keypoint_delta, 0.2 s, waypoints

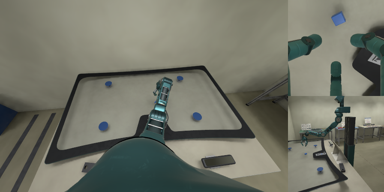R 139 685 557, -7 99 9, -7 8 -99, 50, tips 0 -33 152, 29 17 153, -29 17 152. Base. Camera 900, 0 79 61, 100 0 0

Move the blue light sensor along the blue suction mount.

R500540499500500506501501497t500500500i500500500m500500500 B500500500
